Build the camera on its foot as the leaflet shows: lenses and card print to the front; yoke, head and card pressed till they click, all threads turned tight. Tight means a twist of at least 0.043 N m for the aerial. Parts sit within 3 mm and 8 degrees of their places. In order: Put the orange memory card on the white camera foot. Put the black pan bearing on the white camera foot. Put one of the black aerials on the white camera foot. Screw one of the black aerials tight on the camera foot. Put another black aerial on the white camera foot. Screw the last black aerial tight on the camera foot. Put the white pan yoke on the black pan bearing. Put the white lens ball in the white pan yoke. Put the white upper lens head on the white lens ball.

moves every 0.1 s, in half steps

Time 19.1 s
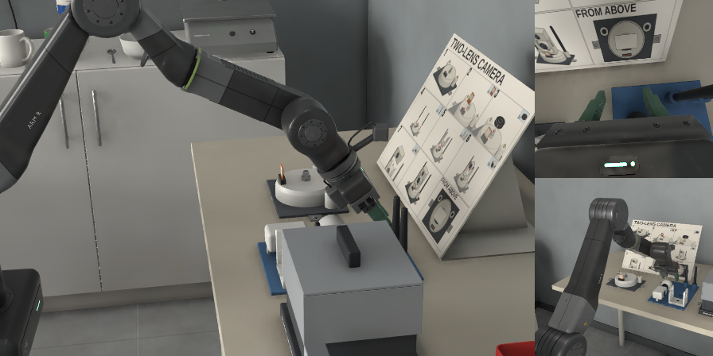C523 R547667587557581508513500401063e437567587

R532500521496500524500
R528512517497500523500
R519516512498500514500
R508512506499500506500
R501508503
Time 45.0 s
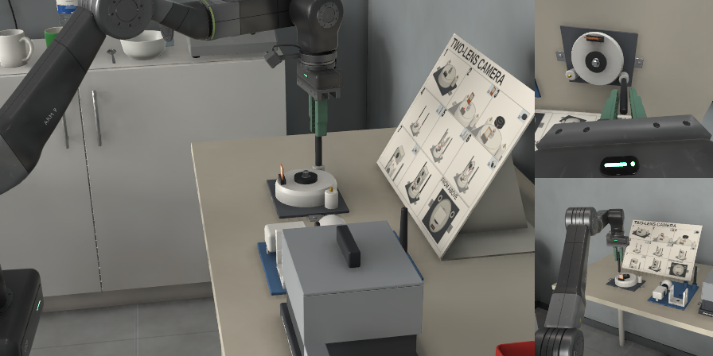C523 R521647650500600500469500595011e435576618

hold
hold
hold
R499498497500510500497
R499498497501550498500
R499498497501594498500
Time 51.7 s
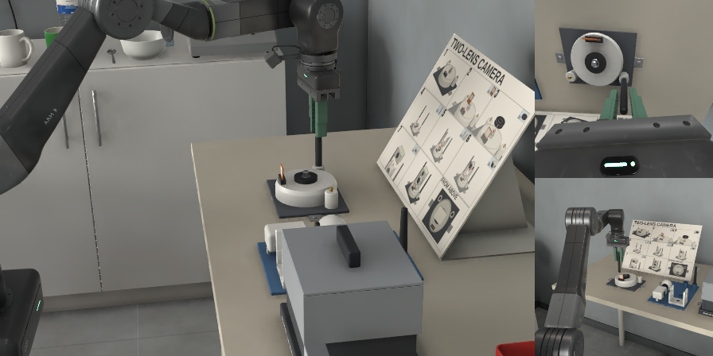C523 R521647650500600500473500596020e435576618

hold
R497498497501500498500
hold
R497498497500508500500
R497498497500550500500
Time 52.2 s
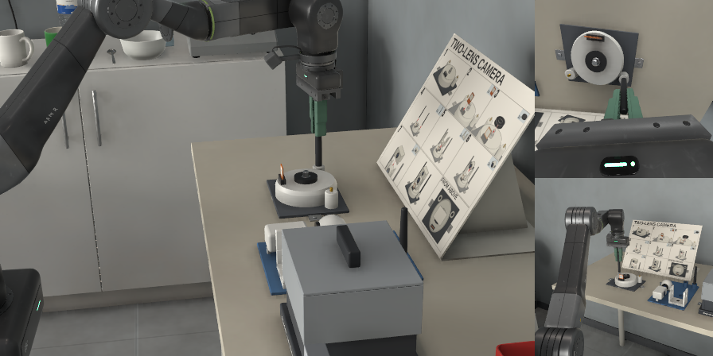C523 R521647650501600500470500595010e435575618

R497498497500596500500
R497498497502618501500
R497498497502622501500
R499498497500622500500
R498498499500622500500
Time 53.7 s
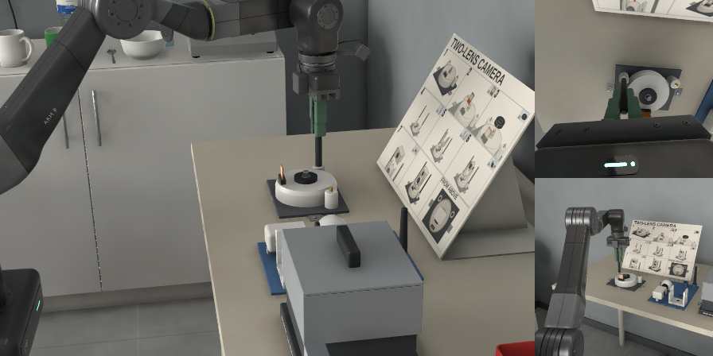C523 R521648650500600500518500402011e435576618

R499498497501620498500
R499498497501620498500
R499498497500620500500
R499498497500620500500
R499498497501622498500
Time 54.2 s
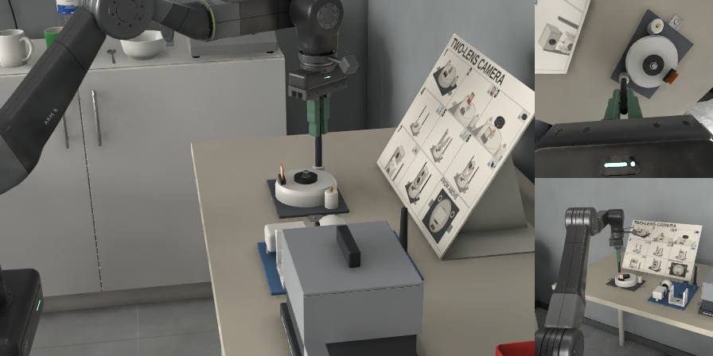C523 R521648651500600500426500432010e435576618

R499498497501622498500
R499498497500620500500
R499498497500620500500
R499498497501620498500
R497498497501612498500
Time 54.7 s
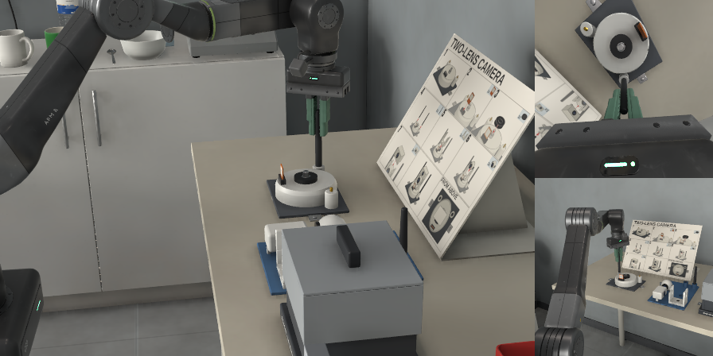C523 R521648651500600500412500548011e435576618

R499498497501570498500
R497498497500526500500
hold
hold
R497498497500498500509
hold
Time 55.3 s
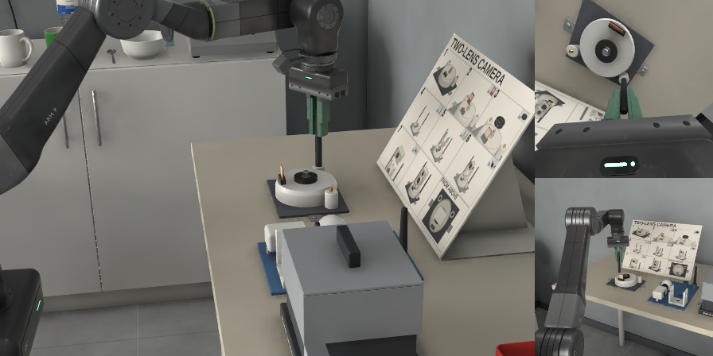C523 R521648651500600500432500573010e435576618

hold
hold
R498498499500492500500
R498498499500452500500
R498498499500408500500
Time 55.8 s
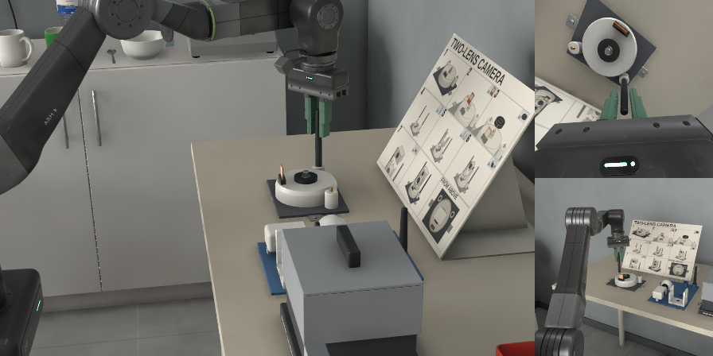C523 R521648650500600500422500562019e435576618

R499498497501386498500
R498498499500382500500
R498498499500384500500
R498500499500384500500
R499498497500384500500
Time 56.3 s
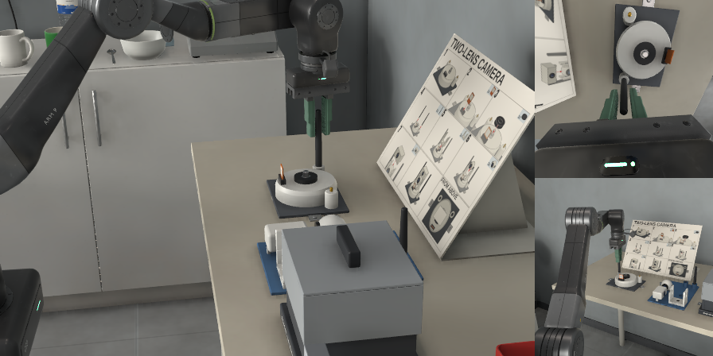C523 R521648651500600500404500471019e435575618

R499496497500382500500
R499498497500382500500
R497498497500384500500
R496498498500384500500
R498498499500392500488
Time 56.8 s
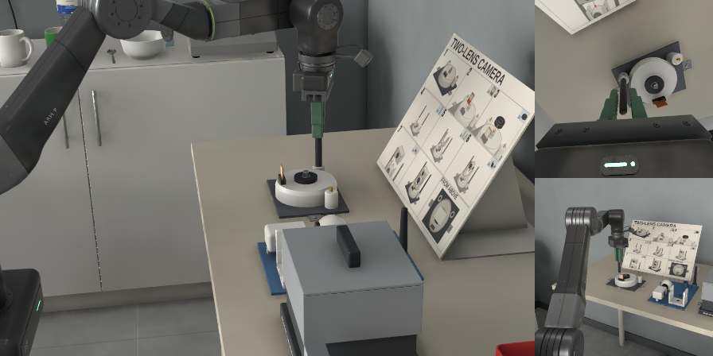C523 R521648650500600500482500402019e435575618

R498498499500432500500
R499498497500474500500
hold
hold
hold
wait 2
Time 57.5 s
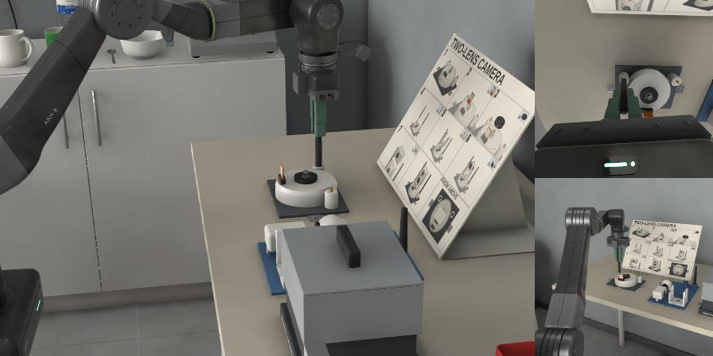C523 R521648650500600500524500403011e435576618

R499502497501550498500
R499504497501598498500
R499504497500616500500
R499504497500616500500
R499504497500618500500
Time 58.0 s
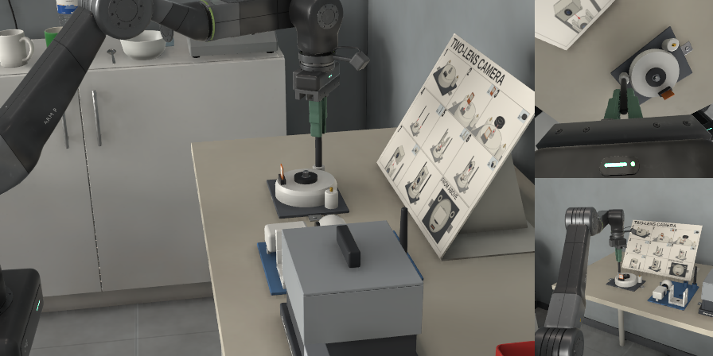C523 R521648650500600500448500414011e435576618

R499504497500618500500
R499504497500618500500
R499504497500618500500
R499504497501618498500
R498504499501618498500
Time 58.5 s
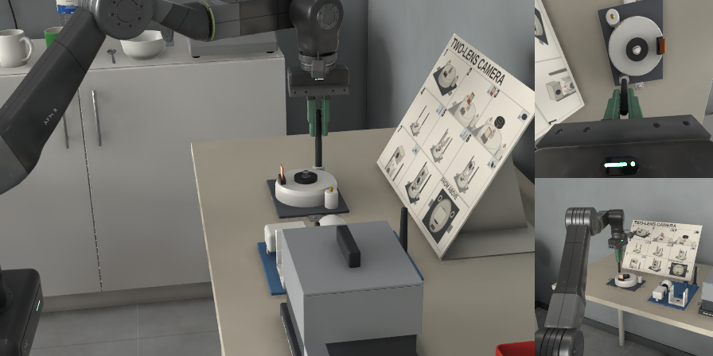C523 R521648650500600500400500506011e435576618

R498502499502618501500
R498502499502612501500
R498502499501572498500
hold
hold
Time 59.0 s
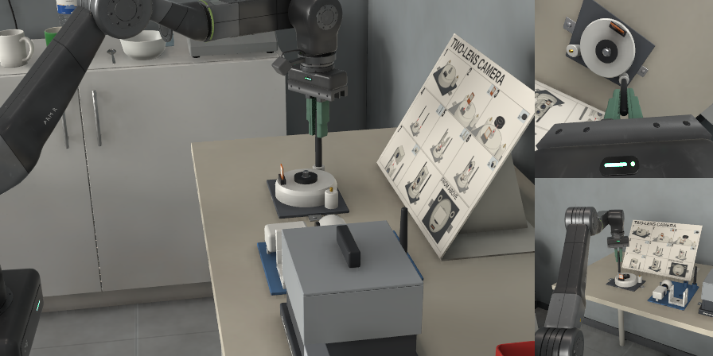C523 R521648650500600500431500572011e435575618

R499502497500502500500
hold
R499502497500500500516
hold
hold
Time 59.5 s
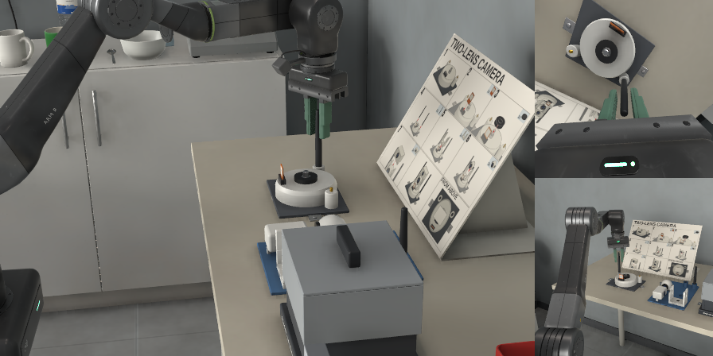C523 R521649650500600500431500572027e435575618

hold
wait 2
R498490499
R498480499
R498466499
R499450497500496500500
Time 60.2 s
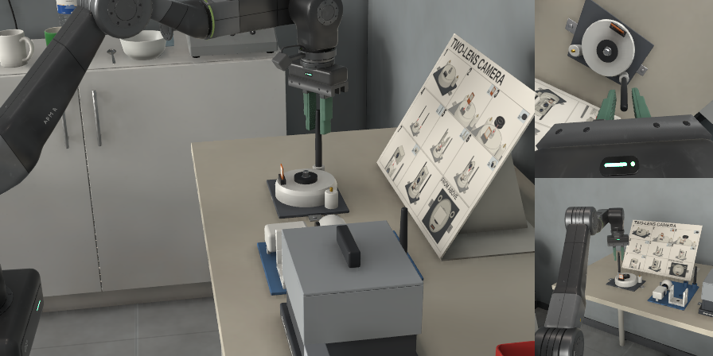C523 R521646650500600500431500572027e435575618

R499430497500482500500
R498416495500466500500
R502416481500444500500
R509426460500428500500
R516448433500416500500
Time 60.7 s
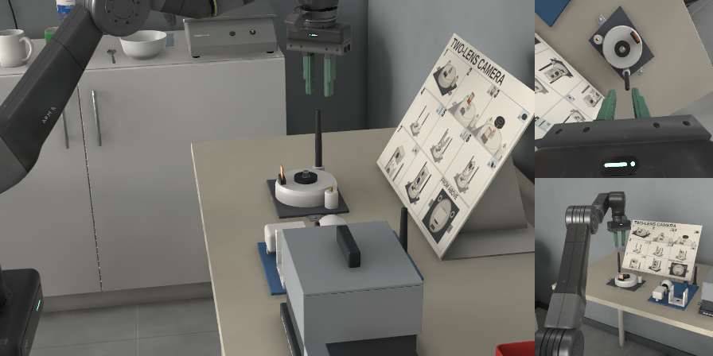C523 R522625647500600500408500540027e435574616

R521468411500410500500
R529484395500410500500
R530496387500410500500
R530500382498408499500
R530498382498408499500
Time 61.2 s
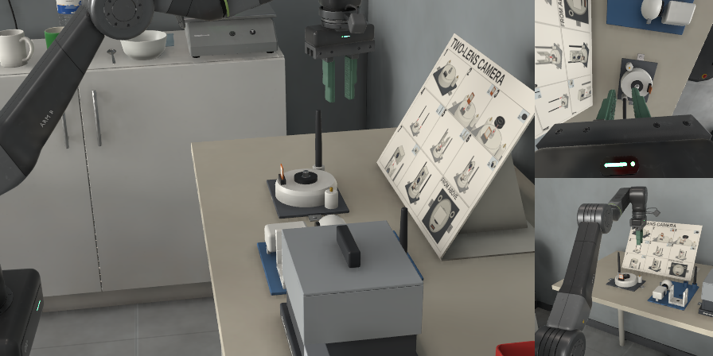C523 R529621622500600501406500466027e439572603

R532498383498408499500
R531500385500408500500
R531502385500408500500
R531504385498408499500
R529516388498408499500
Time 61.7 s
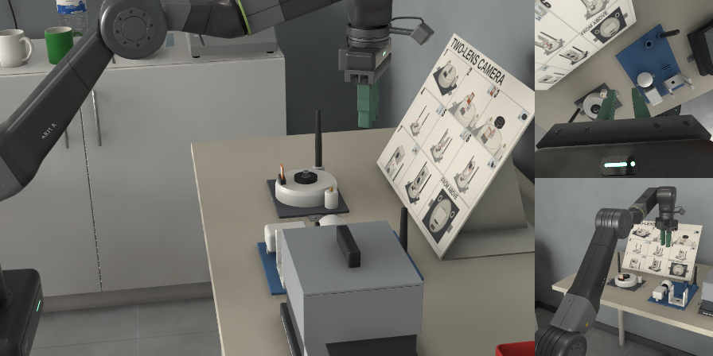C523 R539622588500600501472501404027e447577589

R526530396498408499500
R526548402498408499500
R525558408498410499500
R523558418498418499500
R517552431498432499500
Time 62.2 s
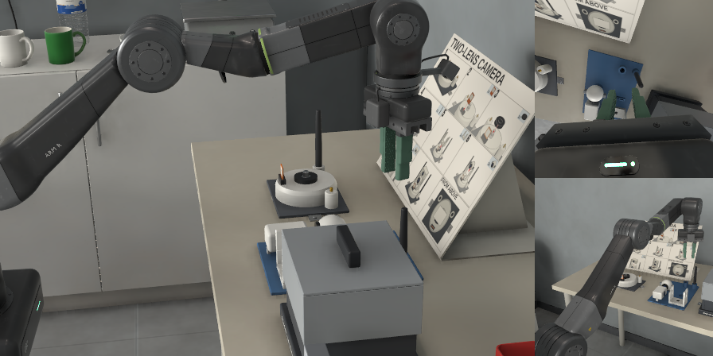C523 R546634562500600500552500415027e455587577

R510536452500452500500
R506522472500470500500
R500510489498486499500
R499500497
R497496501
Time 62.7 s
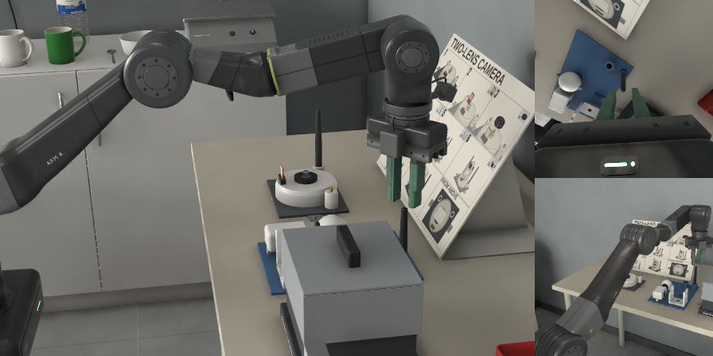C523 R548640554500600500572500431027e458590574

hold
R497500501
R497508501
R497518501
R498536504
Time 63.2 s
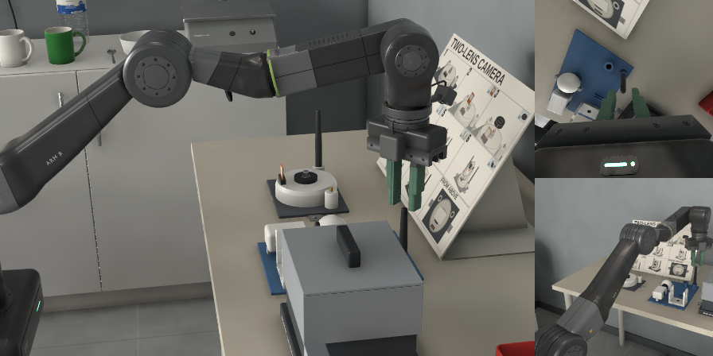C523 R548642554500600500572500430027e457590574

R498550504502498501500
R498552504
R497546501
R497528501
R497514501
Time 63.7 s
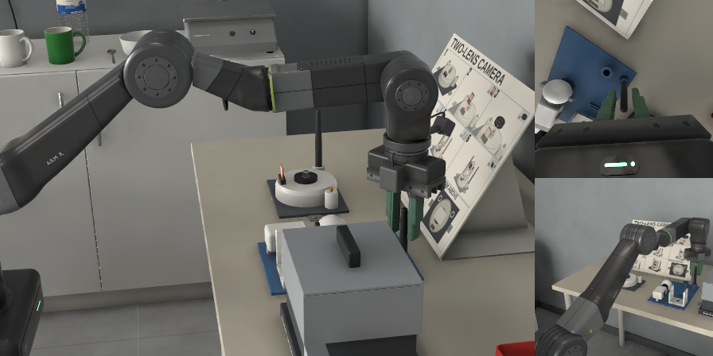C523 R548654555500600501572501431027e458590574

hold
hold
hold
R500498500501500498474
hold
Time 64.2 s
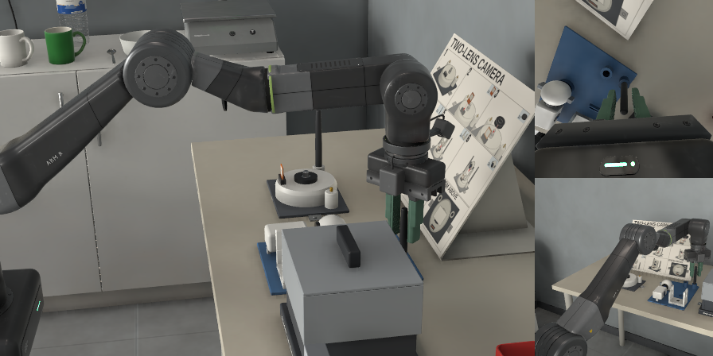C523 R548655555500600501572500431027e457590574

hold
hold
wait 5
R497498501
R497498503
hold
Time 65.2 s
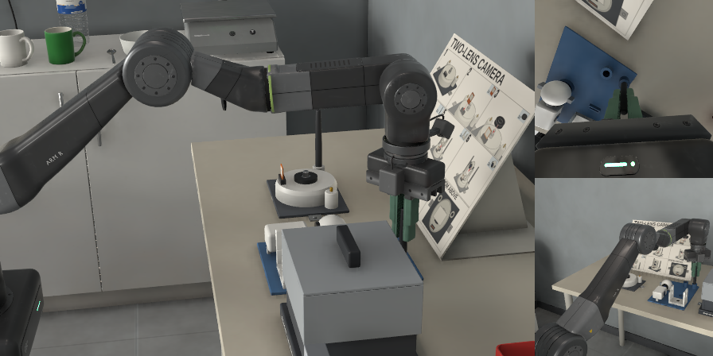C523 R548655555500600501572500431010e457590574

hold
R497492503
R497484503
R497470503500500500500
R497460503500498500500
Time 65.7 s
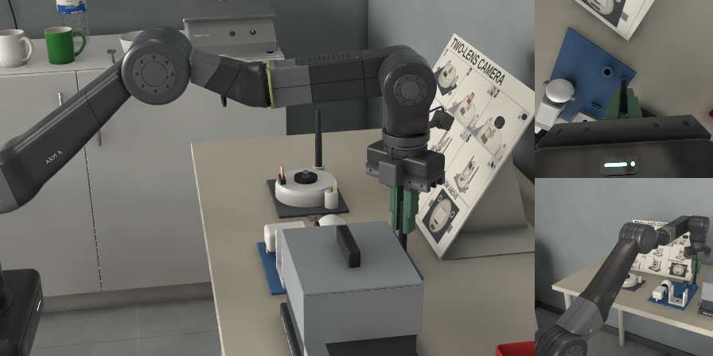C523 R548651555500600501573500431010e457589574

R495452511500488500500
R490452524500474500500
R483460543500454500500
R476468559500436500500
R472478575498420499500
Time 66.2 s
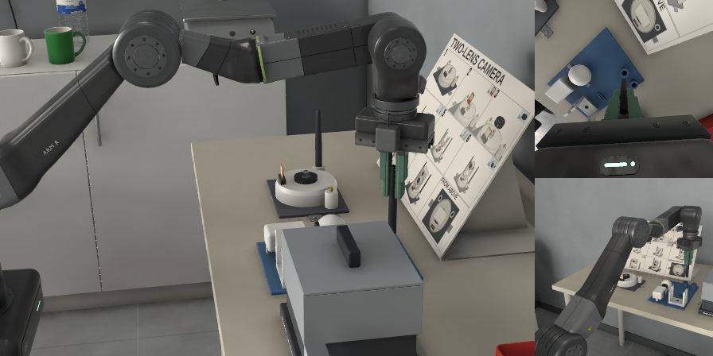C523 R544641566500600501594500465010e453584578

R468482584498410499500
R467488586500406500500
R467492586500406500500
R467496586500406500500
R467496586500406500500
